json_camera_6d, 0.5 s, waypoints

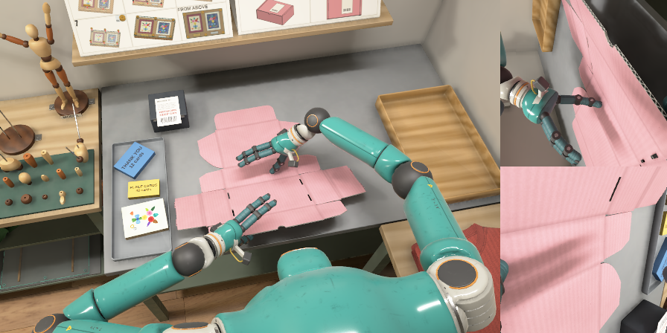R 26 -3 1282, -68 53 52, -69 -20 -70, 126, tips 0 -72 147, 12 74 147, -12 74 147. L 21 139 1088, 67 -28 69, -33 72 61, 126, tips 0 74 145, 12 -74 147, -12 -74 147. Base. Camera 1944, 1 -52 -85
{"right": {"position": [0.026, -0.003, 1.282], "rotation": [0.262, 0.827, -0.498, -0.687, -0.202, -0.698], "gripper": 0.126, "thumb": [0.000, -0.072, 0.147], "index": [0.012, 0.074, 0.147], "middle": [-0.012, 0.074, 0.147]}, "left": {"position": [0.021, 0.139, 1.088], "rotation": [0.668, 0.634, -0.389, -0.331, 0.722, 0.607], "gripper": 0.126, "thumb": [0.000, 0.074, 0.145], "index": [0.012, -0.074, 0.147], "middle": [-0.012, -0.074, 0.147]}, "base": [0.000, 0.000, 0.000]}

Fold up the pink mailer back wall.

{"right": {"position": [0.026, 0.006, 1.292], "rotation": [0.265, 0.821, -0.505, -0.666, -0.223, -0.712], "gripper": 0.126, "thumb": [0.000, -0.084, 0.141], "index": [0.012, 0.074, 0.147], "middle": [-0.012, 0.074, 0.147]}, "left": {"position": [0.007, 0.047, 1.052], "rotation": [0.665, 0.639, -0.386, -0.330, 0.716, 0.615], "gripper": 0.126, "thumb": [0.000, 0.071, 0.147], "index": [0.012, -0.074, 0.147], "middle": [-0.012, -0.074, 0.147]}, "base": [0.000, 0.000, 0.000]}
